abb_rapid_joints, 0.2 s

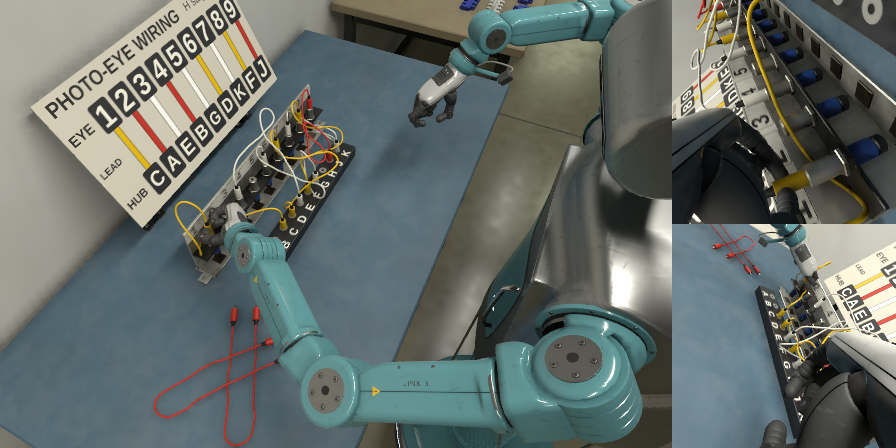R joints 92 89 -89 125 96 -52 -13, 388 -316 193, 0 0 -100, 69 72 0, 14, tips 17 27 106, 18 67 107, 6 43 74. L joints 61 20 -63 66 22 -23 -36, 723 107 122, 87 23 -44, -26 97 -1, 1, tips 17 -35 106, 19 -57 108, 7 -46 62. Torso joints 350. Base. Camera 218 505 909, 27 -54 -80, -90 -44 0
T_ROB_R: MoveAbsJ [92.1,89.5,-89.2,125.4,96.3,-51.6,-13.0], vmax, fine, tool0;
T_ROB_R: g_MoveTo 13.6;
T_ROB_R: Set_thumb [17.4,26.5,106.1];
T_ROB_R: Set_index [17.7,67.2,107.4];
T_ROB_R: Set_middle [5.8,43.1,74.4];
T_ROB_L: MoveAbsJ [61.3,20.1,-63.2,65.7,21.7,-22.6,-36.3], vmax, fine, tool0;
T_ROB_L: g_MoveTo 1.4;
T_ROB_L: Set_thumb [16.7,-34.9,105.6];
T_ROB_L: Set_index [18.7,-56.9,107.7];
T_ROB_L: Set_middle [6.7,-45.7,62.2];
Set_torso [349.7];
Set_base [0.0,0.0,0.0];

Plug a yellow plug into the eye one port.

T_ROB_R: MoveAbsJ [92.2,89.2,-89.1,125.2,96.3,-51.8,-12.8], vmax, fine, tool0;
T_ROB_R: Set_thumb [17.3,26.7,106.1];
T_ROB_R: Set_index [17.6,67.0,107.3];
T_ROB_R: Set_middle [5.7,43.2,73.7];
T_ROB_L: MoveAbsJ [60.9,19.9,-63.6,64.5,21.7,-22.0,-36.4], vmax, fine, tool0;
T_ROB_L: g_MoveTo 0.0;
T_ROB_L: Set_thumb [20.6,-54.3,93.8];
T_ROB_L: Set_index [22.5,-37.6,94.6];
T_ROB_L: Set_middle [6.8,-45.6,62.3];
Set_base [-0.1,-0.2,0.0];
